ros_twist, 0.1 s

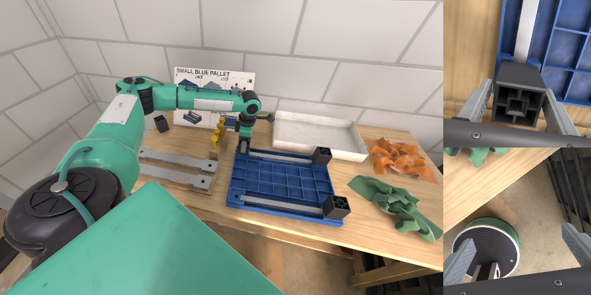R 549 -372 1044, 0 0 -100, 0 -100 0, 110. L 602 319 879, 0 0 -100, -88 -47 0, 62. Base. Head 39 46. Camera 111 51 1424, 54 44 -72, 63 -78 0

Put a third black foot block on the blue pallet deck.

right_twist: {linear: {x: 0.000, y: 0.000, z: 0.000}, angular: {x: 0.00, y: 0.00, z: 0.00}}
right_gripper: {position: 0.110}
left_twist: {linear: {x: 0.004, y: 0.001, z: 0.010}, angular: {x: 0.00, y: 0.00, z: 0.00}}
left_gripper: {position: 0.062}
cmd_vel: {linear: {x: 0.000, y: 0.000}, angular: {z: 0.00}}
head: {pan: 0.00, tilt: 0.00}
